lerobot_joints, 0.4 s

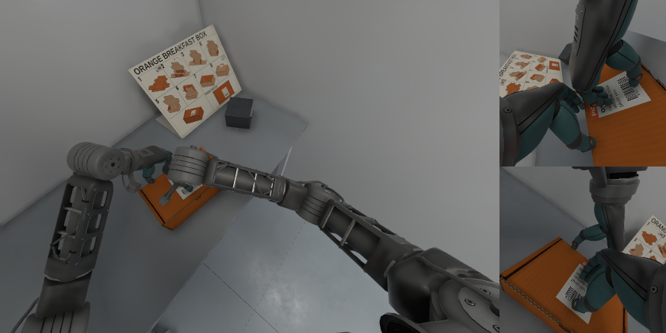R joints 46 7 -52 98 25 -90 33, 530 72 900, -4 -1 -100, 90 44 -4, 42, tips 15 18 125, 21 74 125, 4 75 125, -13 76 121. L joints 45 25 -35 95 48 -85 -20, 600 129 906, 8 19 -98, -57 81 11, 60, tips 15 -9 124, 21 -84 126, 4 -85 125, -12 -85 122. Torso joints 288. Base. Camera 222 -27 1435, 45 -20 -87, -41 -91 0
{"right_j1.pos": 46.4, "right_j2.pos": 6.7, "right_j3.pos": -51.9, "right_j4.pos": 98.0, "right_j5.pos": 24.6, "right_j6.pos": -89.8, "right_j7.pos": 32.9, "right_grip.pos": 44, "right_thumb_x.pos": 14.7, "right_thumb_y.pos": 17.7, "right_thumb_z.pos": 124.9, "right_index_x.pos": 21.1, "right_index_y.pos": 74.2, "right_index_z.pos": 124.9, "right_middle_x.pos": 4.4, "right_middle_y.pos": 75.4, "right_middle_z.pos": 124.8, "right_ring_x.pos": -12.8, "right_ring_y.pos": 75.9, "right_ring_z.pos": 121.3, "left_j1.pos": 44.9, "left_j2.pos": 25.1, "left_j3.pos": -35.1, "left_j4.pos": 95.5, "left_j5.pos": 47.7, "left_j6.pos": -85.5, "left_j7.pos": -19.5, "left_grip.pos": 62, "left_thumb_x.pos": 15.4, "left_thumb_y.pos": -9.3, "left_thumb_z.pos": 124.2, "left_index_x.pos": 21.0, "left_index_y.pos": -83.8, "left_index_z.pos": 125.9, "left_middle_x.pos": 4.1, "left_middle_y.pos": -84.6, "left_middle_z.pos": 125.4, "left_ring_x.pos": -12.4, "left_ring_y.pos": -85.3, "left_ring_z.pos": 121.6, "t1.pos": 287.6, "forward.pos": 0.0, "left.pos": 0.0, "turn_left.pos": 0.0}

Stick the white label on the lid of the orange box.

{"right_j1.pos": 41.6, "right_j2.pos": 11.4, "right_j3.pos": -53.5, "right_j4.pos": 105.3, "right_j5.pos": 17.0, "right_j6.pos": -80.8, "right_j7.pos": 35.4, "right_grip.pos": 45, "right_thumb_x.pos": 15.5, "right_thumb_y.pos": 18.6, "right_thumb_z.pos": 123.9, "right_index_x.pos": 20.3, "right_index_y.pos": 77.1, "right_index_z.pos": 126.2, "right_middle_x.pos": 3.4, "right_middle_y.pos": 76.4, "right_middle_z.pos": 125.8, "right_ring_x.pos": -12.9, "right_ring_y.pos": 75.6, "right_ring_z.pos": 121.3, "left_j1.pos": 47.3, "left_j2.pos": 24.9, "left_j3.pos": -35.0, "left_j4.pos": 95.4, "left_j5.pos": 48.4, "left_j6.pos": -88.8, "left_j7.pos": -18.9, "left_grip.pos": 60, "left_thumb_x.pos": 15.3, "left_thumb_y.pos": -9.2, "left_thumb_z.pos": 124.2, "left_index_x.pos": 21.2, "left_index_y.pos": -80.9, "left_index_z.pos": 126.2, "left_middle_x.pos": 4.0, "left_middle_y.pos": -84.3, "left_middle_z.pos": 125.4, "left_ring_x.pos": -12.5, "left_ring_y.pos": -85.1, "left_ring_z.pos": 121.6, "t1.pos": 287.1, "forward.pos": 0.0, "left.pos": 0.0, "turn_left.pos": 0.0}
